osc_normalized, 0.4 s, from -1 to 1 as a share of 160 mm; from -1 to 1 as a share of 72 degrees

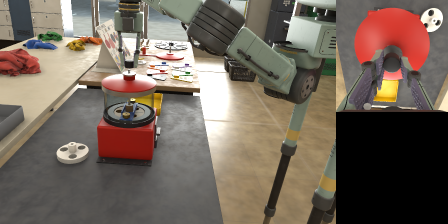R 712 -83 324, 0 0 -100, 100 7 0, 28. Base. Camera 568 794 554, 1 -91 -42, -100 -4 6

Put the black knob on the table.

[-0.312, 0.015, 0.087, -0.001, -0.002, -0.073, 0.68, 0.000, 0.000, 0.000]
